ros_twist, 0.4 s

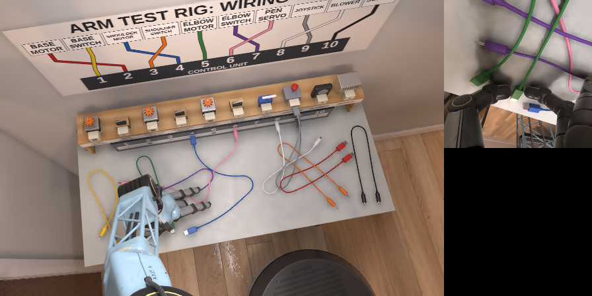R 512 457 6, -19 -10 -98, 37 -93 3, 22, tips 0 -24 158, 30 126 156, 0 22 160, -30 124 157. Base. Camera 362 338 1157, 28 -8 -96, -27 -96 0

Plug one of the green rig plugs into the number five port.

twist: {linear: {x: 0.000, y: 0.000, z: 0.000}, angular: {x: 0.00, y: 0.00, z: 0.00}}
gripper: {position: 0.015}
thumb: {thumb_x: 0.000, thumb_y: 0.010, thumb_z: 0.001}
index: {index_x: 0.000, index_y: 0.000, index_z: 0.000}
middle: {middle_x: 0.000, middle_y: -0.010, middle_z: 0.001}
ring: {ring_x: 0.000, ring_y: 0.000, ring_z: 0.000}
cmd_vel: {linear: {x: 0.000, y: 0.000}, angular: {z: 0.000}}
